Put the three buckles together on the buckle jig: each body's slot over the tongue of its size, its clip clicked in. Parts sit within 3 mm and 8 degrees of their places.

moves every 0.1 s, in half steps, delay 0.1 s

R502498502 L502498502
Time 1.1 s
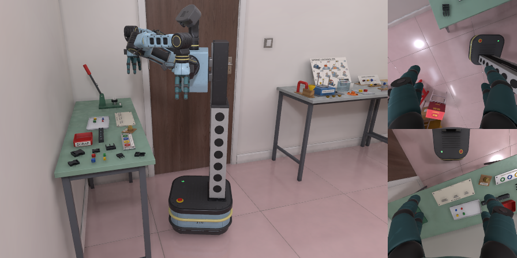C521 R411571679500600500495500400112t519434631i519566631m481566631r481434631e439528750 L488576554500600500505500600112t519566631i519434631m481434631r481566631e433527606

B500502502
B501507506
B502514511
R503500496 L503502496 B503521517
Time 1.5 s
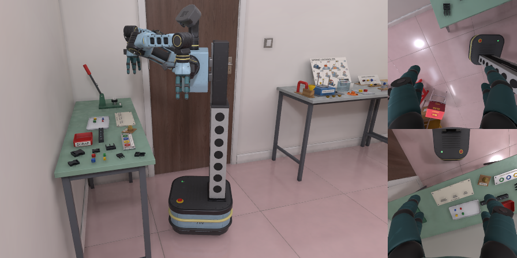C521 R410571676500600500497500400112t519434631i519566631m481566631r481434631e437528746 L490575552500600500503500600112t519566631i519434631m481434631r481566631e434528602

B504528524
B505535529
B506541534
B506546538
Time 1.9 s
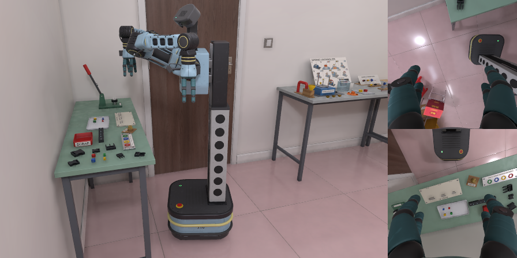C521 R408571649500600500506500400112t519434631i519566631m481566631r481434631e429528725 L499576533500600500494500600112t519566631i519434631m481434631r481566631e438527581

B506551543
B506556546
B507559549
B507562552
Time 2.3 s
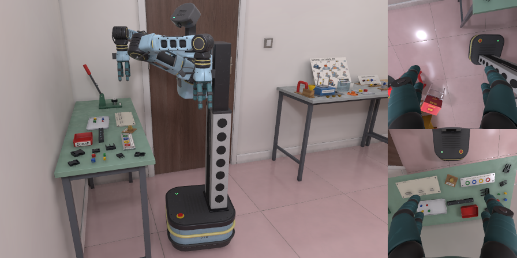C521 R409571616500600500518500402112t519434631i519566631m481566631r481434631e420528690 L514576511500600500482500598112t519566631i519434631m481434631r481566631e448527549

B507564554
B507566554
B507566554
B507566555
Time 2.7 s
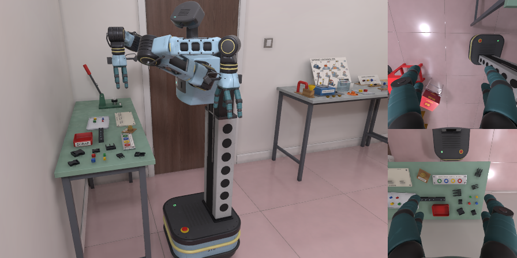C521 R418571566500600500536500407112t519434631i519566631m481566631r481434631e416528647 L540576483500600500464500593112t519566631i519434631m481434631r481566631e466527512

B507565554
B507563552
B507560550
B507556548
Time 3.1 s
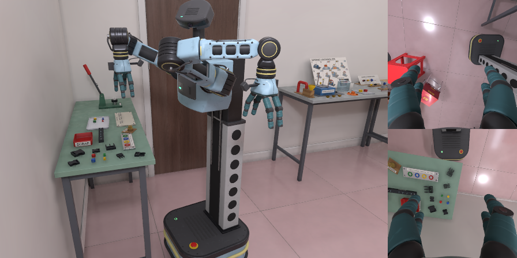C521 R431571531500600500548500412112t519434631i519566631m481566631r481434631e418528606 L563576464500600500452500588112t519566631i519434631m481434631r481566631e489527480

B506552544
B506548540
B505543535
B505537531
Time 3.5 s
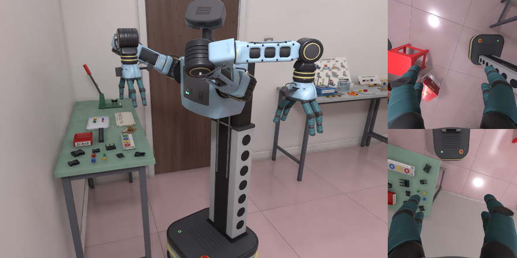C521 R447571501500600500558500419112t519434631i519566631m481566631r481434631e424528574 L585576451500600500442500581112t519566631i519434631m481434631r481566631e510527458

B504530525
B503524520
B502517514
B502509508
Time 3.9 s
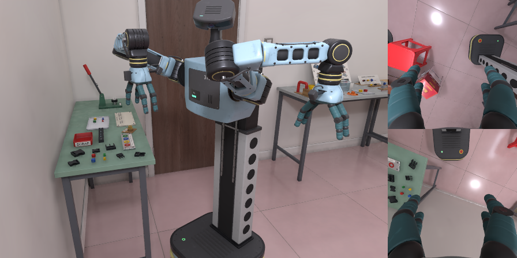C521 R456571486500600500564500423112t519434631i519566631m481566631r481434631e429528558 L598576445500600500436500577112t519566631i519434631m481434631r481566631e522527447

hold
hold
hold
hold
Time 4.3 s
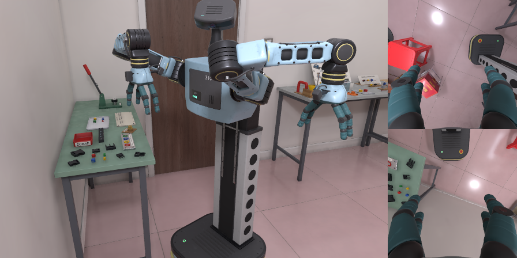C521 R456571486500600500564500423112t519434631i519566631m481566631r481434631e429528557 L598576446500600500436500577112t519566631i519434631m481434631r481566631e522527447

hold
hold
hold
hold
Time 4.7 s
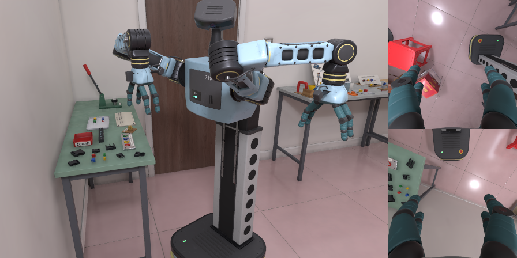C521 R456571486500600500564500423112t519434631i519566631m481566631r481434631e429528556 L598576445500600500436500577112t519566631i519434631m481434631r481566631e523527447

R477510514t500503500i500497500m500497500r500503500
R452522525t500512500i500488500m500488500r500512500
R416540542
R385554556t500511500i500489500m500489500r500511500
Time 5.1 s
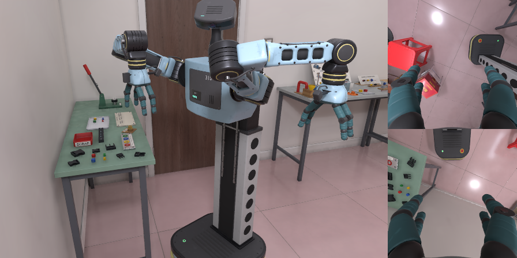C521 R448575489500600500564500423094t519445631i519556632m481556632r481445632e426531560 L598576445500600500436500577112t519566631i519434631m481434631r481566631e523527447

R364566568t500511499i500490499m500490499r500510499e450542586
R353572572t500511500i500489500m500489500r500511500e457542591
R352576574t500511500i500489500m500489500r500511500
R352578574500498502500t500512500i500488500m500488500r500512500
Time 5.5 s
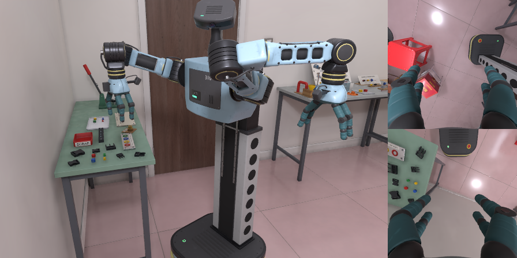C521 R427585499501600500564499423073t519457631i519545631m481545631r481455631e418538575 L598576446500600500436500577112t519566631i519434631m481434631r481566631e523527447

R352582574t500512500i500489500m500489500r500511500
R353584572t500510500i500489500m500489500r500511500
R353588572t500505500i500495500m500495500r500505500e488542549
R355592571t500503500i500495500m500495500r500505500
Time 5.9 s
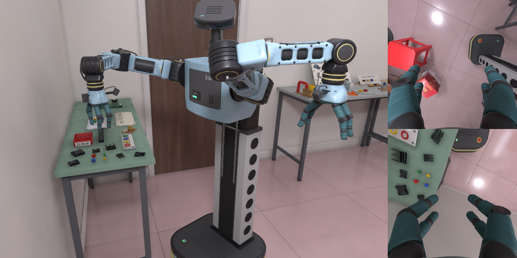C521 R401600511501600500564499424049t519469631i519534631m481534631r481466631e415546586 L598576446500600500436500577112t519566631i519434631m481434631r481566631e523527447

R359598570t500503499i500496499m500496499r500504499
R364604567502498502500t500511498i500484497m500484497r500516497
R371612562t500504499i500494499m500494499r500506499
R382618558t500498500i500501500m500501500r500499500
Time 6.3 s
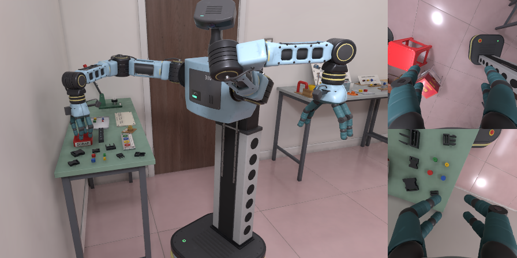C521 R382615520501600500565499424032t519476630i519524630m481524630r481476630e414553589 L598576446500600500436500577112t519566631i519434631m481434631r481566631e523527447

R407620547t500494501e498548477
R436614534
R463592519
R484568507
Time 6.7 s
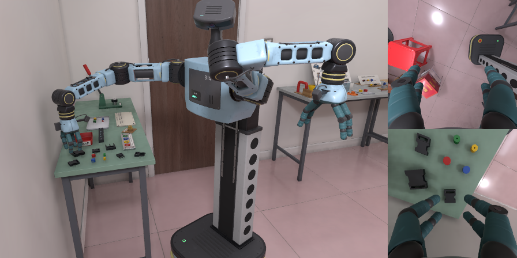C521 R368635527501600501565500424043t519470631i519529631m481529631r481471631e414561586 L598576446500600500436500577112t519566631i519434631m481434631r481566631e523527447

R496540501
R500520500
hold
hold
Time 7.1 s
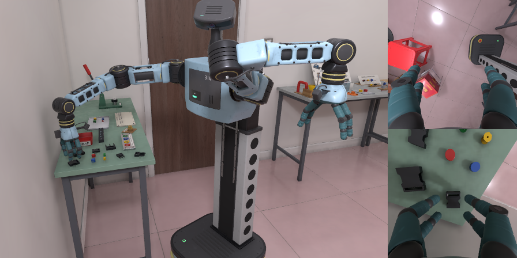C521 R368638527500600500565500424043t519470631i519529631m481529631r481471631e414564585 L598576446500600500436500577112t519566631i519434631m481434631r481566631e523527447

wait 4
R504498501
hold
hold
hold
R502512500498500500500
R502526500
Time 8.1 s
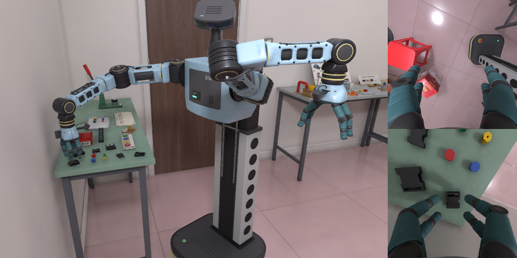C521 R368639527500600500565500424043t519470631i519529631m481529631r481471631e414564585 L598576446500600500436500577112t519566631i519434631m481434631r481566631e523527447

R502538498
R502538498t500505500i500496500m500496500r500504500
R502532500
R502522500
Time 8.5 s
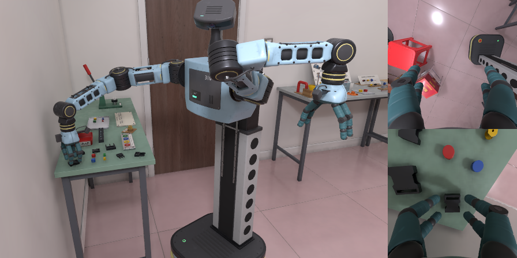C521 R368644526500600500565499424039t519473631i519528631m481528631r481472631e415567583 L598576446500600500436500577112t519566631i519434631m481434631r481566631e523527447

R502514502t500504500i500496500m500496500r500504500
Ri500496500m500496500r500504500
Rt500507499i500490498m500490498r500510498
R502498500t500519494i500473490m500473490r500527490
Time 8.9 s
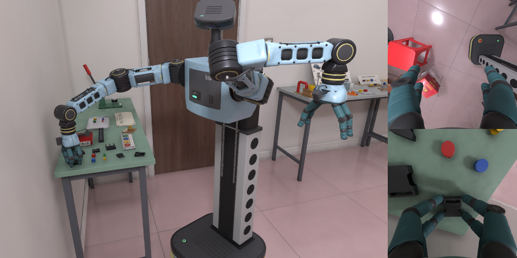C521 R368646527500600500565500424031t518476631i519523631m481523631r481477631e415567583 L598576446500600500436500577112t519566631i519434631m481434631r481566631e523527447

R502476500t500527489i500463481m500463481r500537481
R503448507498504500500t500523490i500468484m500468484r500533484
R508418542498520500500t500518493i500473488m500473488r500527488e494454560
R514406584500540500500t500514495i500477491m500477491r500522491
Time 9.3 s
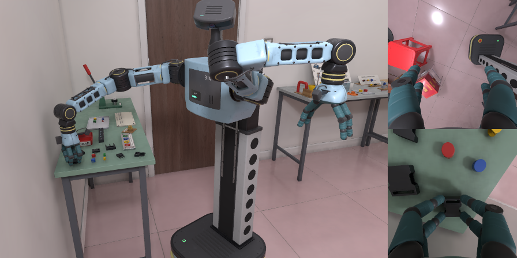C521 R368640528500600499563499422026t518479630i519522630m481522630r481479630e414564587 L598576445500600500436500577112t519566631i519434631m481434631r481566631e523528447

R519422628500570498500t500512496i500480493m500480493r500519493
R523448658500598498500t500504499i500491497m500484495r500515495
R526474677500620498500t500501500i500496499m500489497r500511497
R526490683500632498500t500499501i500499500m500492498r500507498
